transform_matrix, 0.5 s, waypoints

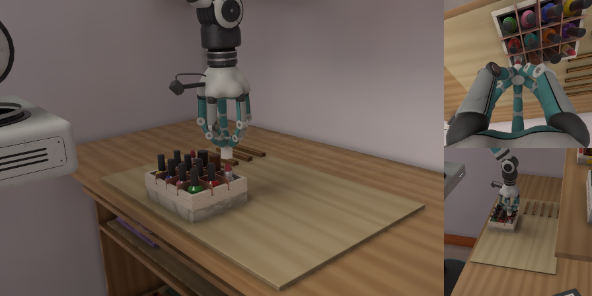R 496 -23 1012, 0 0 -100, 91 41 0, 16, tips 0 -16 145, 15 -5 146, 9 14 146, -10 13 146, -16 -4 146. Base. Camera -30 -738 1270, 56 78 -30, 80 -59 -5
matrix: -0.410 0.912 0.001 0.496 0.912 0.410 -0.002 -0.023 -0.002 0.000 -1.000 1.012; gripper: 0.016; thumb: 0.000 -0.016 0.145; index: 0.015 -0.005 0.146; middle: 0.009 0.014 0.146; ring: -0.010 0.013 0.146; little: -0.016 -0.004 0.146
base: 0.000 0.000 0.000

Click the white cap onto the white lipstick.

matrix: -0.410 0.912 0.000 0.496 0.912 0.410 -0.002 -0.024 -0.001 -0.001 -1.000 0.997; gripper: 0.020; thumb: 0.000 0.010 0.126; index: -0.020 0.008 0.114; middle: -0.013 -0.018 0.114; ring: 0.013 -0.018 0.113; little: 0.022 0.004 0.113
